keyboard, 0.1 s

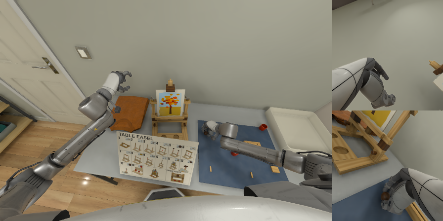R 289 792 421, 0 100 0, -36 0 93, 20, tips 15 32 134, 27 68 136, 6 67 135, -11 45 62. L -194 407 516, 30 60 74, -20 80 -56, 28, tips 14 -20 134, 16 -82 135, 7 -47 80, -11 -44 71. Base. Camera 825, 0 78 62, 100 0 0

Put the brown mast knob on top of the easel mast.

R> a4 r20 s2 k1 x15 ring 0 1 0 L> x1
